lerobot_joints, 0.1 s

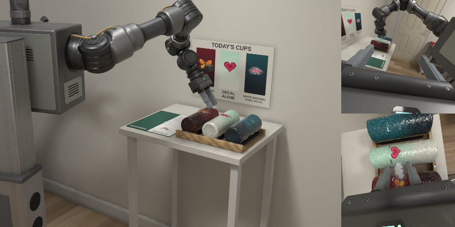R joints 114 36 -148 88 -78 2 56, 510 -555 119, -13 -55 -82, -98 22 0, 37. L joints 58 39 -34 106 -57 39 -111, 482 95 343, -20 -98 -7, -98 20 2, 110. Torso joints 773. Base. Camera -1192 -873 640, 91 27 -31, 28 -96 1
{"right_j1.pos": 113.9, "right_j2.pos": 36.2, "right_j3.pos": -147.8, "right_j4.pos": 87.9, "right_j5.pos": -77.6, "right_j6.pos": 2.4, "right_j7.pos": 55.9, "right_grip.pos": 34, "left_j1.pos": 58.0, "left_j2.pos": 39.3, "left_j3.pos": -34.0, "left_j4.pos": 105.8, "left_j5.pos": -56.7, "left_j6.pos": 39.0, "left_j7.pos": -111.3, "left_grip.pos": 100, "t1.pos": 773.4, "forward.pos": 0.0, "left.pos": 0.0, "turn_left.pos": 0.0}

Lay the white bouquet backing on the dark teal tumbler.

{"right_j1.pos": 114.2, "right_j2.pos": 43.0, "right_j3.pos": -148.3, "right_j4.pos": 83.8, "right_j5.pos": -77.9, "right_j6.pos": -1.1, "right_j7.pos": 48.5, "right_grip.pos": 31, "left_j1.pos": 58.0, "left_j2.pos": 39.3, "left_j3.pos": -34.0, "left_j4.pos": 105.8, "left_j5.pos": -56.7, "left_j6.pos": 39.0, "left_j7.pos": -111.3, "left_grip.pos": 100, "t1.pos": 773.4, "forward.pos": 0.1, "left.pos": 0.0, "turn_left.pos": 0.0}
